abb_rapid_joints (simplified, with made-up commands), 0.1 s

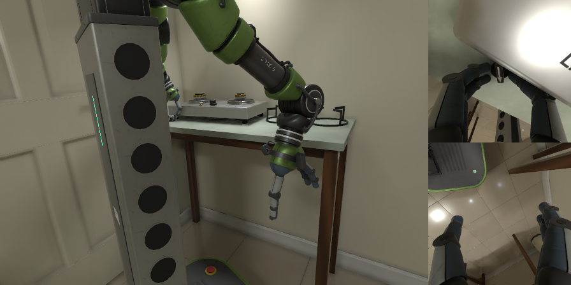R joints 8 -25 79 -4 -79 -6, 193 -238 751, 25 0 -97, 97 0 25, 126, tips 0 -75 146, 12 74 147, -12 74 147. L joints 72 19 51 31 -86 60, 263 631 848, -7 6 -100, 74 -66 -10, 30, tips 0 24 145, 12 -23 147, -12 -23 147. Torso joints 831. Base. Camera -250 -578 1056, 52 81 -28, 83 -56 -6
T_ROB_R: MoveAbsJ [7.9,-25.3,79.0,-3.6,-79.1,-6.4], v10, fine, tool0;
T_ROB_R: g_MoveTo 126.1;
T_ROB_R: Set_thumb [0.0,-74.9,145.6];
T_ROB_R: Set_index [11.5,73.7,146.7];
T_ROB_R: Set_middle [-11.5,73.7,146.7];
T_ROB_L: MoveAbsJ [71.7,18.9,51.0,31.3,-86.0,59.8], v10, fine, tool0;
T_ROB_L: g_MoveTo 29.5;
T_ROB_L: Set_thumb [0.0,23.8,145.3];
T_ROB_L: Set_index [11.5,-23.0,146.6];
T_ROB_L: Set_middle [-11.5,-22.6,146.9];
Set_torso [831.3];
Set_base [0.0,0.0,0.0];

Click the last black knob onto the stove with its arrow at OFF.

T_ROB_R: MoveAbsJ [7.7,-25.3,79.0,-3.5,-79.1,-6.3], v10, fine, tool0;
T_ROB_R: Set_index [11.5,73.6,146.8];
T_ROB_R: Set_middle [-11.5,73.6,146.8];
T_ROB_L: MoveAbsJ [71.7,19.0,50.9,31.3,-85.9,59.7], v10, fine, tool0;
T_ROB_L: g_MoveTo 27.7;
T_ROB_L: Set_thumb [0.0,21.9,145.3];
T_ROB_L: Set_index [11.5,-20.6,146.6];
T_ROB_L: Set_middle [-11.5,-19.6,146.9];
